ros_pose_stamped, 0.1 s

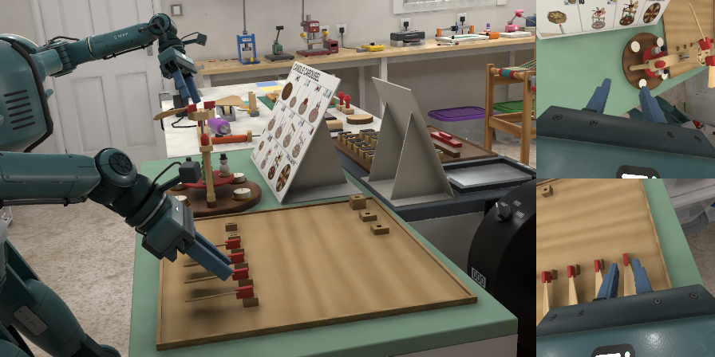R 448 -365 76, 67 -1 -74, 0 -100 1, 24. L 434 381 213, 25 -51 -82, -44 -82 37, 48. Base. Camera 429 -1167 450, 11 95 -29, 99 -14 -8
right_pose: {position: {x: 0.4481, y: -0.3647, z: 0.0757}, orientation: {x: 0.933, y: 0.004, z: 0.360, w: 0.005}}
right_gripper: {position: 0.0237}
left_pose: {position: {x: 0.4336, y: 0.3814, z: 0.2127}, orientation: {x: 0.936, y: -0.191, z: 0.179, w: 0.235}}
left_gripper: {position: 0.0483}
base: {forward: 0.0000, left: 0.0000, turn_left: 0.000}

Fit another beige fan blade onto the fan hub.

right_pose: {position: {x: 0.4609, y: -0.3635, z: 0.0617}, orientation: {x: 0.933, y: 0.003, z: 0.359, w: 0.003}}
left_pose: {position: {x: 0.4335, y: 0.3816, z: 0.2125}, orientation: {x: 0.936, y: -0.191, z: 0.179, w: 0.235}}
base: {forward: 0.0001, left: 0.0001, turn_left: 0.000}
